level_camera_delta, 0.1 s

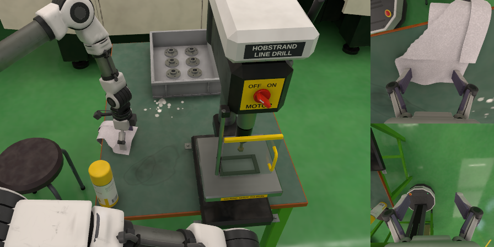R 71 684 187, 0 100 0, 9 0 -100, 96. L -222 986 861, 0 100 0, 14 0 99, 89. Camera 1732, 0 72 69, 100 0 0

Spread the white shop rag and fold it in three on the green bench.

R500500500500500500500 L494502500500473500499
